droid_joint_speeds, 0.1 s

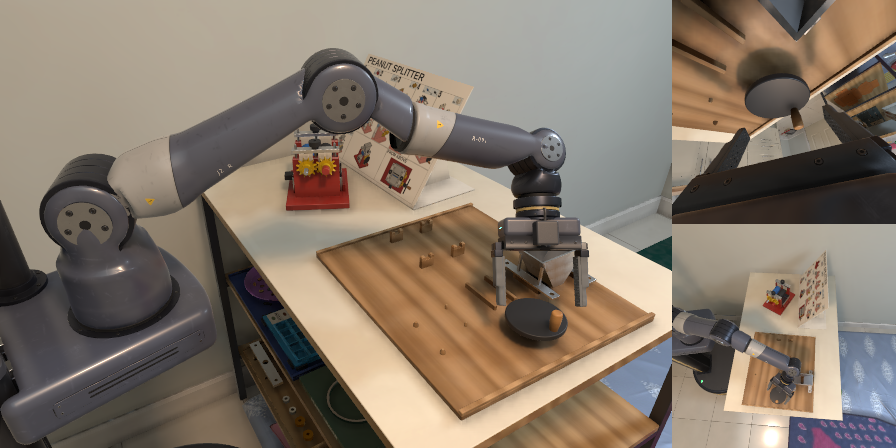R joints 29 74 33 -36 85 -68, 539 -420 927, -42 -44 -79, 72 -70 1, 106. Torso joints 550. Base. Camera -72 -687 1423, 54 67 -51, 76 -65 -3

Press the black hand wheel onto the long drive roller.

[0.00, 0.00, 0.00, 0.00, 0.00, 0.00, 0.04, 0.000, 0.000, 0.000, 0.00]
